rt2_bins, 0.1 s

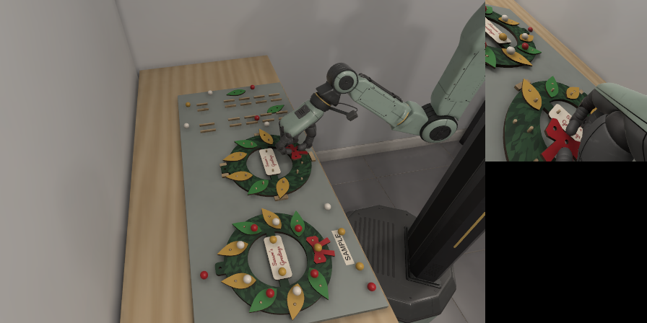R 492 172 924, 5 3 -100, 80 60 5, 10, tips 22 36 129, 24 76 130, 8 53 78, -14 51 69. Base. Camera 410 901 1636, 23 -65 -72, -95 -30 -3

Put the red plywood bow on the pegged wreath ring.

0 123 121 125 128 128 111 255 128 128 128 128 128 128 128 128 128 128 128 128 128 128 128
